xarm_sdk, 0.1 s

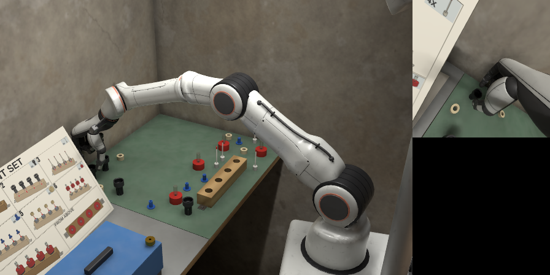R 867 -232 69, 1 0 -100, 97 -23 0, 26, tips 21 34 176, 21 100 178, 9 62 106, -14 57 94, -30 55 85. Base. Camera 115 1012 959, 24 -84 -49, -96 -27 -1
arm.set_servo_cartesian([866.9, -232.0, 68.8, 179.7, -0.2, 76.5])
arm.set_gripper_position(160)
arm.move_thumb(21.4, 34.1, 176.2)
arm.move_index(21.4, 99.9, 178.1)
arm.move_middle(8.8, 62.1, 105.6)
arm.move_ring(-13.9, 57.3, 93.6)
arm.move_little(-30.0, 55.3, 84.7)
base.move(0.0, 0.0, 0.0)

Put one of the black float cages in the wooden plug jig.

arm.set_servo_cartesian([866.7, -231.5, 60.6, 179.7, -0.3, 76.5])
arm.set_gripper_position(143)
arm.move_thumb(21.3, 36.9, 176.2)
arm.move_index(21.3, 95.7, 178.0)
arm.move_middle(8.7, 62.0, 104.6)
arm.move_ring(-13.9, 57.4, 93.7)
arm.move_little(-30.4, 55.2, 84.6)
base.move(0.2, 0.0, 0.0)
